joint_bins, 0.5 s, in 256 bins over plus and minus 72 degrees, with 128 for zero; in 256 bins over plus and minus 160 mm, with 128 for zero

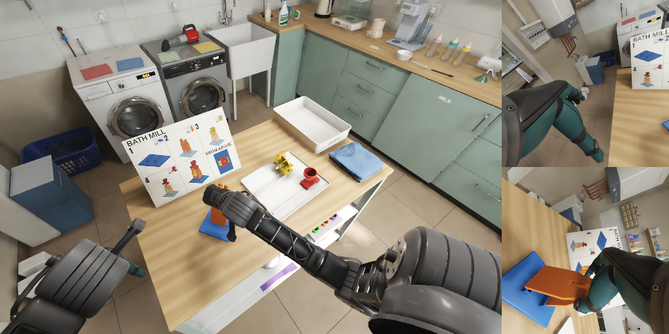R joints -5 12 1 120 -11 -67 -16, 509 -366 169, 18 -54 -82, 98 19 8, 31, tips 15 14 124, 15 75 125, 6 44 67, -10 42 59. L joints 80 19 -82 104 45 -92 96, 527 -45 327, 1 -15 -99, -98 -20 2, 96, tips 15 12 123, 21 -106 124, 4 -106 125, -13 -107 122. Torso joints 580. Base. Camera 201 -66 821, 34 -56 -76, -85 -53 0

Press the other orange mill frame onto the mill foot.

130 130 126 125 127 127 131 42 127 128 129 128 128 128 128 128 128 128 128 128 128 128 128 128 128 128 128 255 128 128 128 128 128 128 128 128 128 128 128 128 128 128 128 128
